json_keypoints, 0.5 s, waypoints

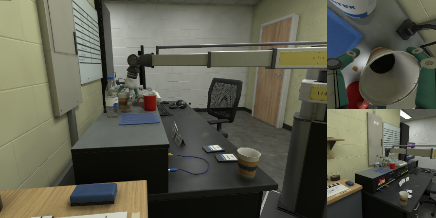R 531 -929 58, 13 -21 -97, -55 -83 11, 113, tips 0 -63 146, 60 35 146, -54 31 147. Camera 1225 -90 270, -76 -61 -23, -63 78 -1
{"arm": {"points": [516.0, -903.6, 173.9, 568.1, -873.7, 50.3, 494.2, -984.0, 64.7], "thumb": [0.0, -62.5, 146.5], "index": [60.3, 34.9, 146.3], "middle": [-53.8, 30.8, 146.8]}}

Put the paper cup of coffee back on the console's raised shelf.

{"arm": {"points": [502.9, -888.5, 182.7, 576.5, -868.4, 59.6, 484.1, -998.1, 89.9], "thumb": [0.0, -79.7, 147.5], "index": [71.7, 41.0, 146.3], "middle": [-70.6, 41.5, 147.0]}}
